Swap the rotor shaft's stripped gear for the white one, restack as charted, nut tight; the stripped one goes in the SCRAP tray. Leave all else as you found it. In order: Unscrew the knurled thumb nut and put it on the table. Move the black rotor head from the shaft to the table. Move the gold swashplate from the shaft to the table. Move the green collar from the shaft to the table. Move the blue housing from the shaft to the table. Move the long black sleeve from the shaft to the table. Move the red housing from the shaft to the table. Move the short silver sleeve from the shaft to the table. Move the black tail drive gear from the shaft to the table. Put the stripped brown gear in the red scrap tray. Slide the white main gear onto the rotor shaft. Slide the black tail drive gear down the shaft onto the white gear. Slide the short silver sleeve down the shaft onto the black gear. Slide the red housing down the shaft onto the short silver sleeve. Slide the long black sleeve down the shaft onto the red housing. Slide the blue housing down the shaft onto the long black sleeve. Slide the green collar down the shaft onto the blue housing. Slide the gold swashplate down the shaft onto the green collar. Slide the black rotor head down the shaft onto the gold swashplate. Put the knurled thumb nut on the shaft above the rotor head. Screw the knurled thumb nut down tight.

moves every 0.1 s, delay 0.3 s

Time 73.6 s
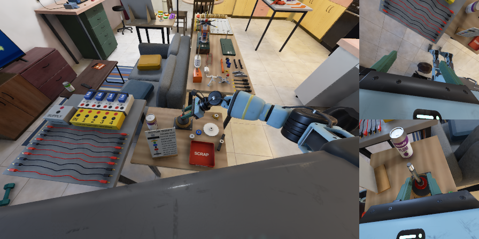C555 R503636355426567509512500599039e598578298 L386538267501600499599500516110e368500194 E491555

hold
hold
R500500500500500500495
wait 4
R501493500
R501486500
R500477500
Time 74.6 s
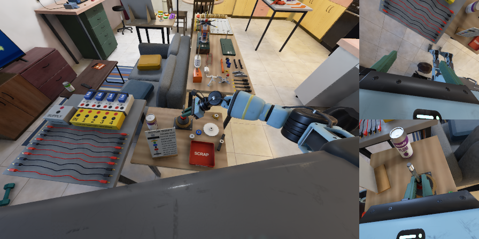C555 R503636355426567509512500599014e598578298 L386538267501600499599500516110e368500194 E491555

R500471500
R500466500
R500465500
R500464500
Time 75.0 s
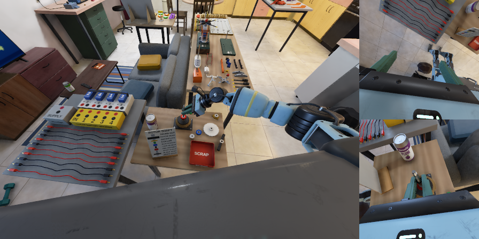C555 R503631355426567509512500599014e599575298 L386538267501600499599500516110e368500194 E491555

R502465500
R512471500
R523482500500501500500
R529505501
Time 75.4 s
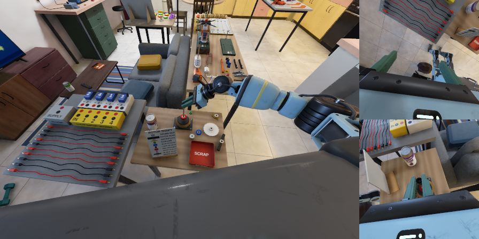C555 R504614355426567509512500599014e603568300 L386538267501600499599500516110e368500194 E491555

R527528500
R523542500499501500500e507514489
R518546500e502516491
R516547501500501500500e499519492
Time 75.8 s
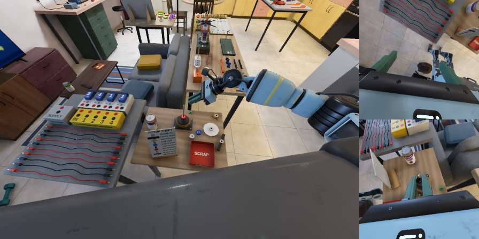C555 R513611355427567510513500599014e609565297 L386538267501600499599500516110e368500194 E491555

R515547500
R513545500501501500500
R509543501
R506541500
